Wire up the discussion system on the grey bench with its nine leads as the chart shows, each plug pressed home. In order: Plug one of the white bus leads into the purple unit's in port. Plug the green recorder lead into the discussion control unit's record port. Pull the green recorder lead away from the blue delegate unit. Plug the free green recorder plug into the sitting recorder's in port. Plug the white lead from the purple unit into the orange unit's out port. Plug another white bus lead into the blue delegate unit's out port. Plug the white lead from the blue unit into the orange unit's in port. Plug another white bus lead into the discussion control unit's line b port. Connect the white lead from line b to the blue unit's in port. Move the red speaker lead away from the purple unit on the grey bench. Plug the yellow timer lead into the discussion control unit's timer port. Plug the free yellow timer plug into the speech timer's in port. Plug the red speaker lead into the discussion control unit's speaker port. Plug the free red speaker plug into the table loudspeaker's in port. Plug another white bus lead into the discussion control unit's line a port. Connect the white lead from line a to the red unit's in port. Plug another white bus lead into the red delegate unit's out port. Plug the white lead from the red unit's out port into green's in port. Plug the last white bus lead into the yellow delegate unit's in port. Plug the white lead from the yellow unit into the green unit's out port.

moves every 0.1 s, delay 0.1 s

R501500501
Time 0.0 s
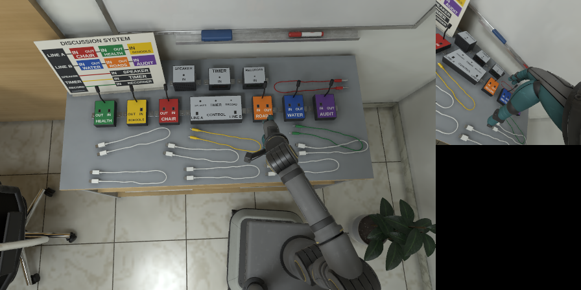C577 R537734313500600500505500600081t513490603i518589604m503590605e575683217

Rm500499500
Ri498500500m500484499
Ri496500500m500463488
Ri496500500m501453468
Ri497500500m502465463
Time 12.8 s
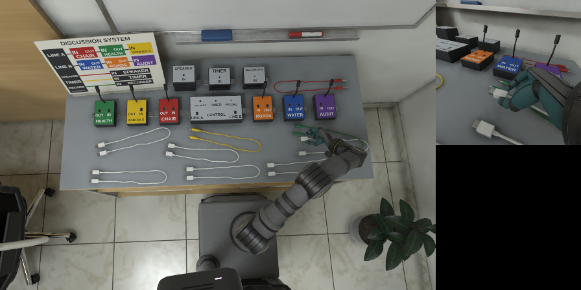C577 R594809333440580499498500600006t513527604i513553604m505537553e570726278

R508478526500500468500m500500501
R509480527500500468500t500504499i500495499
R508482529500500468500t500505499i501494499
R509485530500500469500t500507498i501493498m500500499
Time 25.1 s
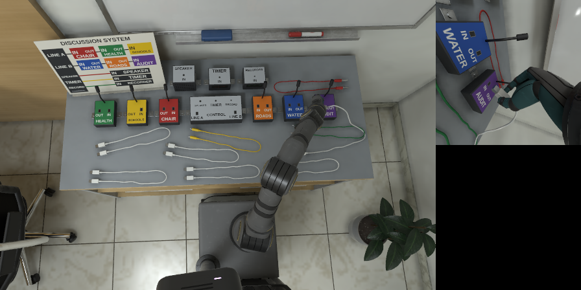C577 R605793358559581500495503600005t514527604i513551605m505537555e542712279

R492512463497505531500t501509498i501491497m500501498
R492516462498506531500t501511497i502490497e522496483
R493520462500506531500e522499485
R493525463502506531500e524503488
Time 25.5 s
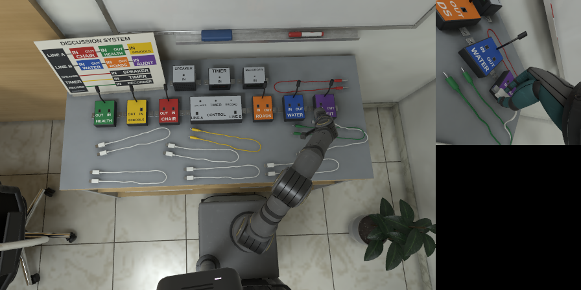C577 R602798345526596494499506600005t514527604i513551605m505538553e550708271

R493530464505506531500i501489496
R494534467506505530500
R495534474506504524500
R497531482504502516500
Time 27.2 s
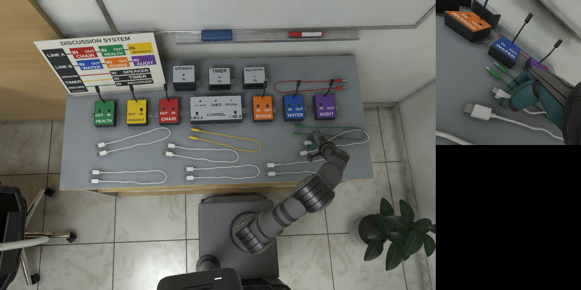C577 R597817329480598501505500600007t514525604i513552605m505537555e566715268

Rt500497500i500503500
Rt500496500i500504500
Rm500500502
Ri500503500m500501503
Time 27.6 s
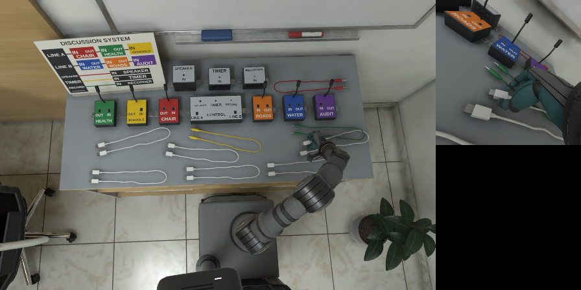C577 R597817329480598501505500600012t513522604i513555605m505537555e566715268

Rm500500504
Rm500501503
R500499500m500500502
R501493500m500500502
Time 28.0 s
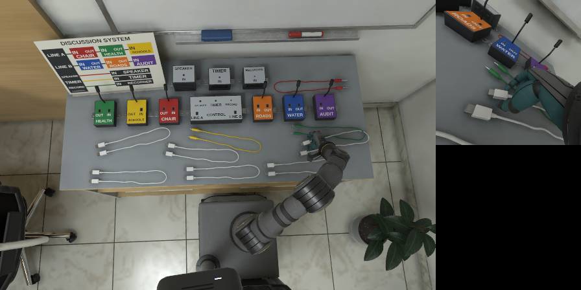C577 R597817329480598501505500600015t513520604i513558605m505537559e566715268

R502484500
R505472501501500505500m500500502
R509461500501500513500
R518458499501500521500m500500501
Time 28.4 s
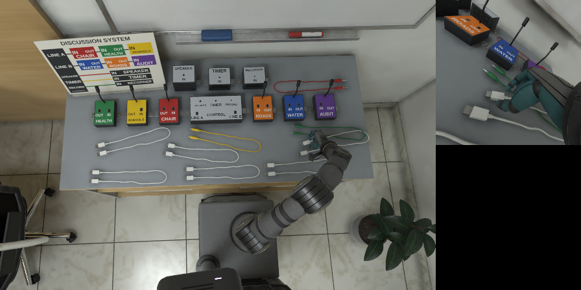C577 R598812329479598501505500600015t513520604i513559605m505537561e565713267

R527461498501500527500t499500500
R532479498502500530500
R533504497502500531500
R525525497502500529500
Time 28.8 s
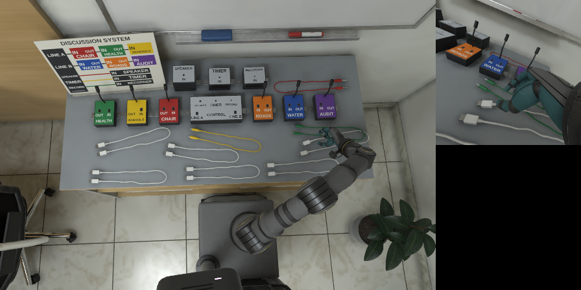C577 R605798329453588503505500600015t513520604i513559605m505537562e571718267

R514533498502500525500
R504528499502501518500
R499520500
R498511500
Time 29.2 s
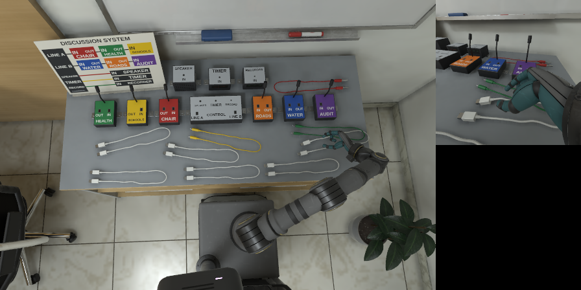C577 R610807328428569504505500600015t512520604i513559605m505537562e584738269

R498505501500500501500
hold
hold
hold
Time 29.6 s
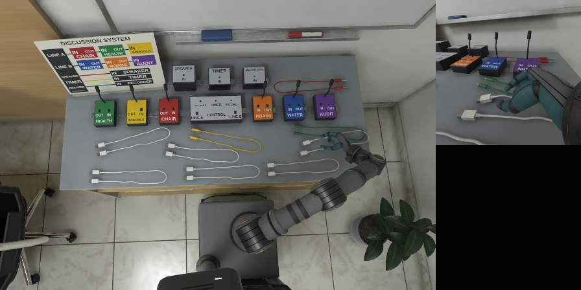C577 R610810328426567504506500600015t512520604i513559605m505537562e586741269

R496502502500495500500
R491505504500490500500
R485509506500484500500
R481511507500480500500
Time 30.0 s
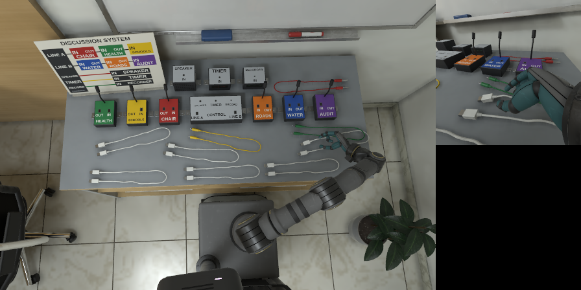C577 R608811329425567499499500600015t512520604i513559605m505537562e586742270

R479513507500477500500
R479513505500478500500
R481513503500484500500
R484512500500491500500
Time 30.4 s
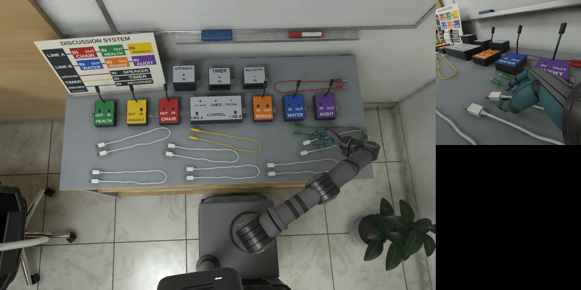C577 R601815330428567480473500596015t512520604i513559605m505537562e585752275

R489509500
R494506500
R498503500
R499502500
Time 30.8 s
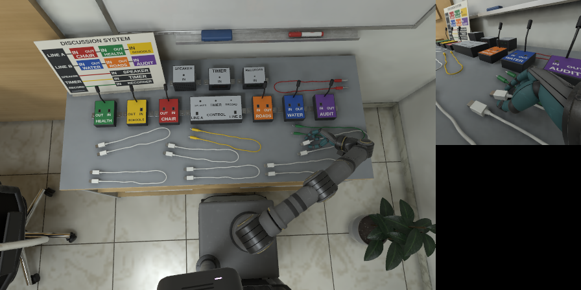C577 R598818330429567476468500595015t512520604i513559605m505537562e584754277

hold
hold
hold
Rt500504500i499496500
hold
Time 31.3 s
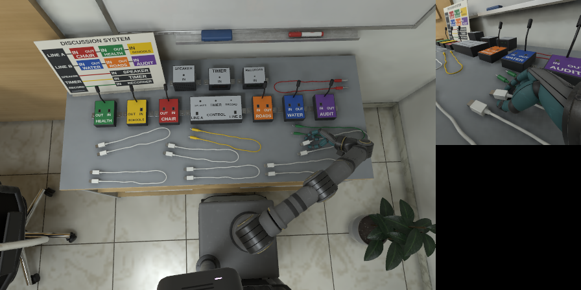C577 R598818330429567476468500595015t512520604i513558605m505537562e584754277

Rt500504500i500495500
Rt500503500i501495500
Rt500503500i501495500
Rt500503500i501495500
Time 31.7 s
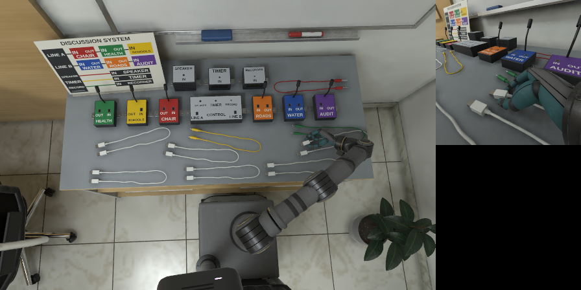C577 R598818330429567476468500595008t513525604i513553605m505537562e584754277

Rt500499500i500499500
Rt500505499i500494498
Rt500510497i501489496m500500498
Rt501513496i502487495m500500497
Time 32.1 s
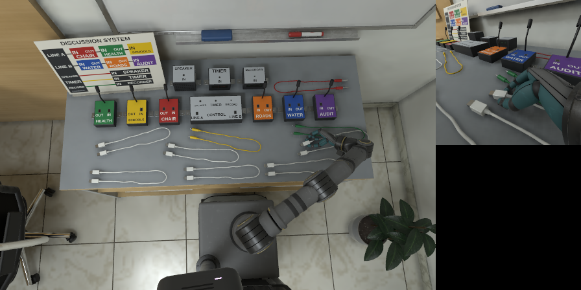C577 R598818330429567476468500595006t513525604i513550605m505537562e584754277

Ri502488496
Rm500500497
hold
Rm500500497
hold
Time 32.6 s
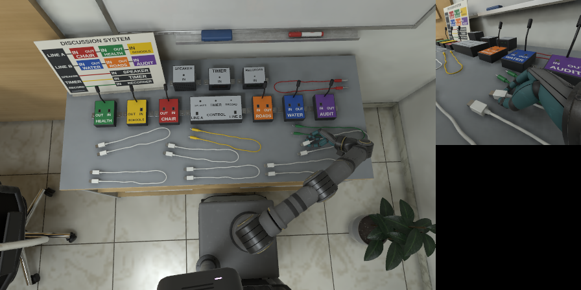C577 R598818330429567476468500595005t513526604i513550605m505537557e584754277

hold
R501490502m500500498
R501480505500500498500
R502471510501502490500
R502469514503503481500m500500498
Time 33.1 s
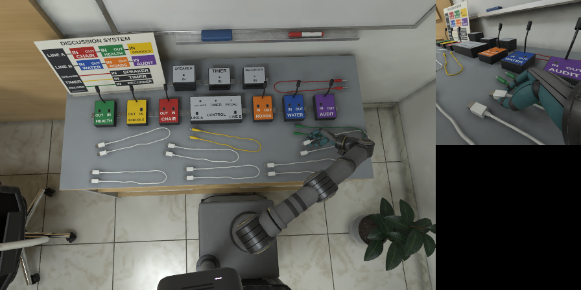C577 R598816331430567476468500595005t513526604i513550605m506537555e584752277

R503470517504504475500
R504473520505505472500
R505476522505505471500
R505478524505505471500e468460502
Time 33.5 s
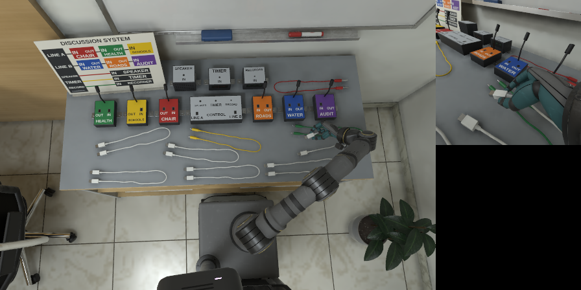C577 R600806336448584482473504596005t513526604i513550605m506537553e577735277

R506480525504505471500
R506482527504505471500
R506485528505505471500
R506487528505505471500
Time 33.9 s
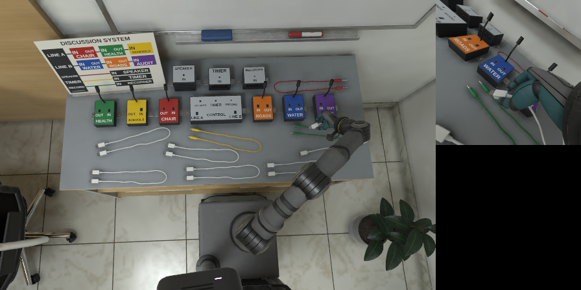C577 R603800345479597490481506598005t513526604i513550605m506537553e567722277

R505489529505505471500
R506491530504505470500
R506494531504505470500
R507498531504505471500
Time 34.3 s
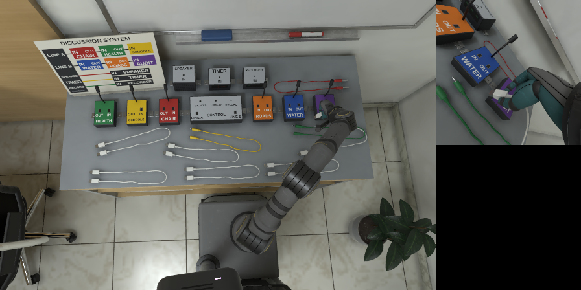C577 R606796355513599496489505599005t513526604i513550605m506537553e557717278

R507502531505505471500
R506508529505504472500
R504512524504503476500
R503515517503503482500
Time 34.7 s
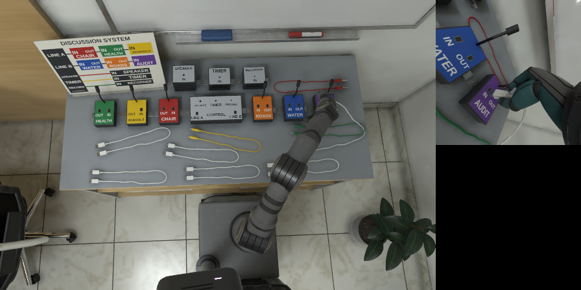C577 R609796366546589500496502600005t513526604i513550605m506537553e549718284

R502515510502502489500
R501513505
hold
hold
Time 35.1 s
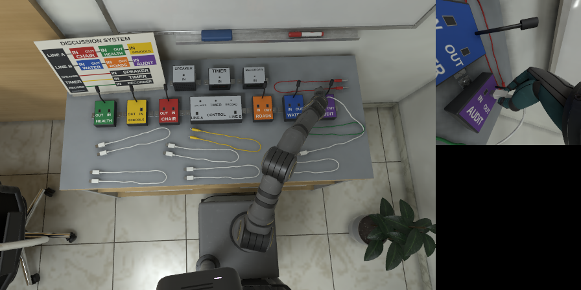C577 R611800371560580501499500600005t513526604i513550605m506537553e545723289

hold
hold
hold
R501503499501499502500
R502504498502499504500
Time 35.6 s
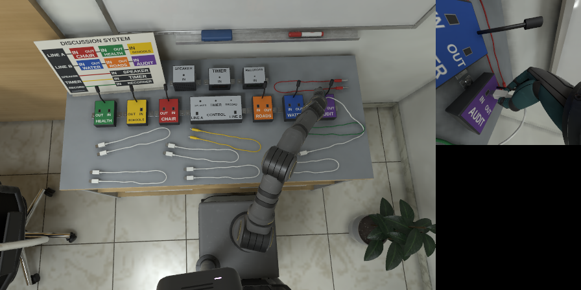C577 R610801371560580501499500600005t513526604i513550605m506537553e545723289

R502505498
R501504500
hold
R501501501
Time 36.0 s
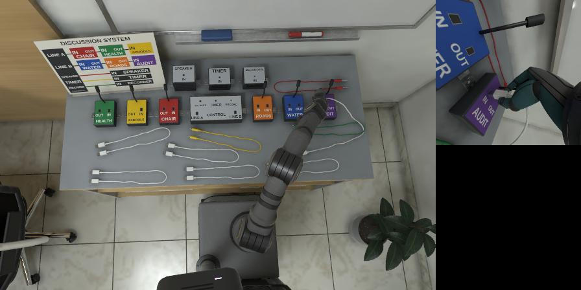C577 R611803371557582503498498600005t513526604i513550605m506537553e549723288

R501501501
R501501501
R501503501
R500503500
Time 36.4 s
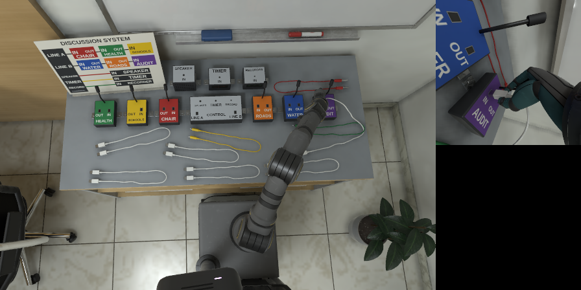C577 R611804371557582503498498600005t513526604i513550605m506537553e549723288

R500503500
hold
hold
hold
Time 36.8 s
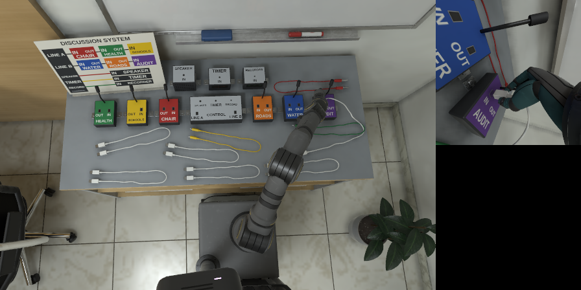C577 R611804371557582503498498600005t512527604i513550605m506537553e550723288

R500503499
R499504499
R499506499
R499507499
hold
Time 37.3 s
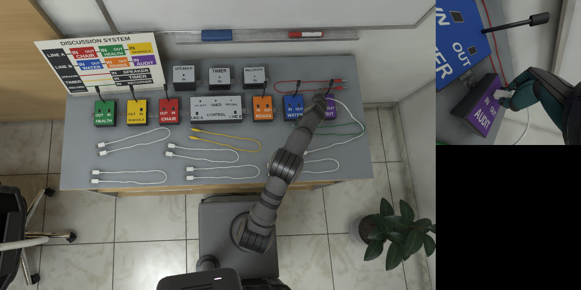C577 R611805371557582503498498600005t512527604i513550605m506537553e550723288

hold
hold
R501503500500500502500t503515495i503484493
R501502500500500506500t505526489i505474487m500500501
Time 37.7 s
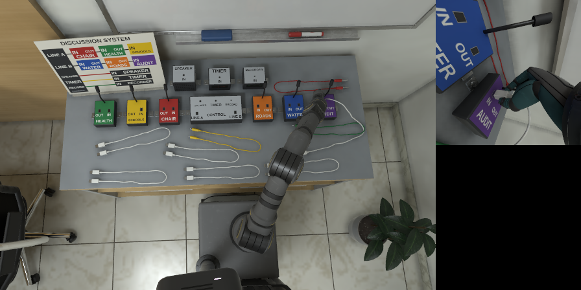C577 R611805371557582503498497600004t512527604i513550605m506537553e550724288

R502501500499500511500t506532484i507468481
R502503498499499510500t506533483m500501500
R501505497
R500508496t506532484i507468481
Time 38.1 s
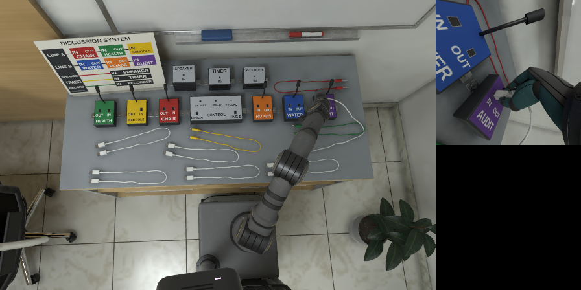C577 R611805371549587503498498600003t512528604i513550605m506538553e553724287

R500510497
R500512497
R500514498
R500515498
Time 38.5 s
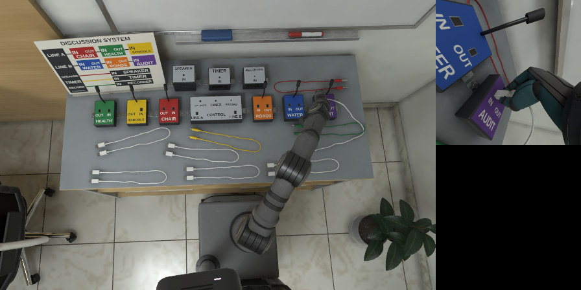C577 R611806370549587504497497600003t511529603i513550605m506538553e555724286

R500516498
hold
R500513498
hold
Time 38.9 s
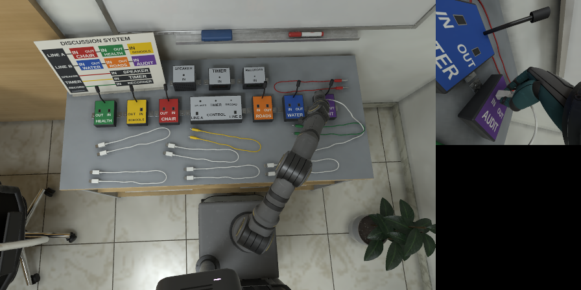C577 R611808370549587504497496600003t510529603i513550605m506538553e556725287

hold
hold
R501501501500500500500
hold
R501501501
